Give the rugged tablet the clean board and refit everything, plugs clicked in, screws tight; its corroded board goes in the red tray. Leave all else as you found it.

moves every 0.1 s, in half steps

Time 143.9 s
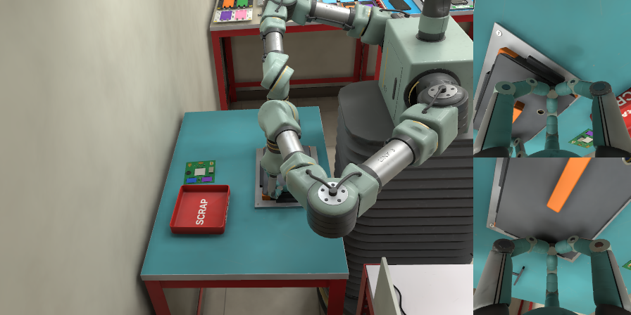C539 R519700508500600500400500498012t500486631i512507631m487507631e528612571 L516701460500600500462500408012t500514632i512494632m487493632e538652394

R502498501500376500500 L502496501500376500500
R502498501500412500500i492494494m510496494 L502496501500412500500
R502498501500452500500
L502496501500484500500t500494497i491503495m507506495
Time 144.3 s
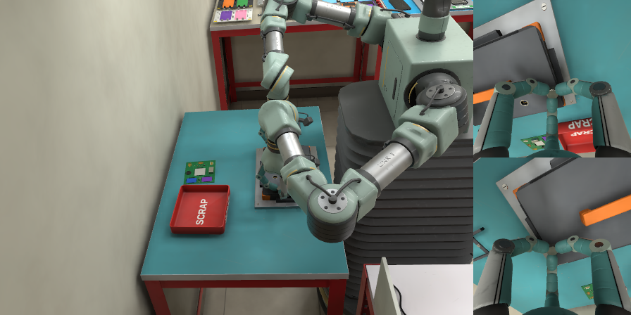C539 R519700508500600500417500444012t500486631i512507631m487507631e528611571 L516701460500600500517500401012t500514632i512493632m487493632e538656395

Lt500496497i493502496m505505496
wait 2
Lm506505495
Rt500505497i493496496m507497495 Lt500497498i495502497m505504497
Rt500502499i498499499m503499499 Lt500499499i498501499m502501499
R502498501500502500500t500499500i501500500m499500500 L502496501500502500500t500501500i501500500m499500500
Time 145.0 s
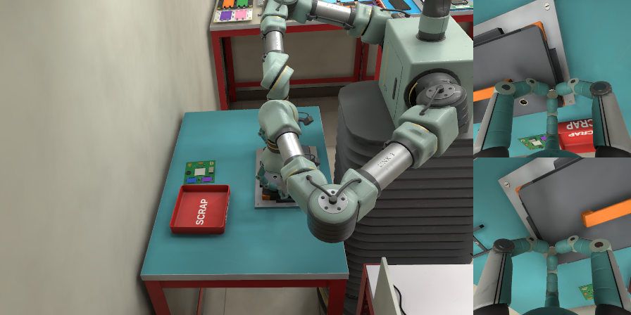C539 R519700508500600500418500443013t500486631i512507632m487507631e528611571 L516701460500600500519500402013t500515632i512493632m487493632e538656395

R501498503500508500500t500498500i502501500m498501500 L502496501498508499500t500502500i502499500m498499500
R501498503500518500500t500497500i502501500m498501500 L502496501498518499500t500503500i503498500m497499500
R503498504500538500500i502501500 L501496503500538500500t500503500
R503496504500562500500 L503498504500560500500t500502500
